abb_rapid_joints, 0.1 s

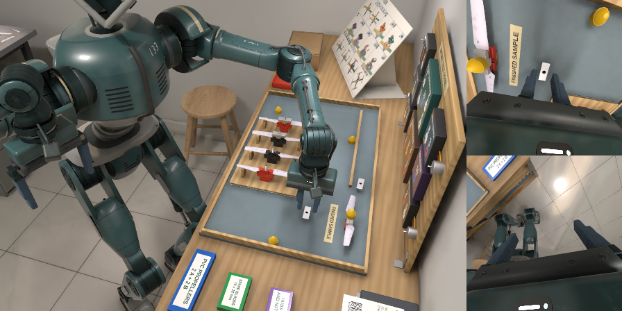R joints 131 78 -96 130 -60 110 -125, 280 -302 1059, 0 0 -100, 4 -100 0, 110. L joints 82 29 -90 75 84 -85 -17, 545 157 820, -1 0 -100, -90 -44 1, 28. Torso joints 326. Base. Camera 910 -468 1589, -54 54 -65, 73 69 -3
T_ROB_R: MoveAbsJ [131.3,77.7,-96.0,130.2,-60.0,109.8,-124.9], vmax, fine, tool0;
T_ROB_R: g_MoveTo 110.0;
T_ROB_L: MoveAbsJ [81.8,28.6,-90.2,74.9,84.4,-84.9,-17.4], vmax, fine, tool0;
T_ROB_L: g_MoveTo 27.7;
Set_torso [326.0];
Set_base [0.0,0.0,0.0];

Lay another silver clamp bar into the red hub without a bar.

T_ROB_L: MoveAbsJ [79.7,28.1,-90.7,73.9,82.9,-82.8,-17.7], vmax, fine, tool0;
Set_base [-0.2,0.1,0.0];
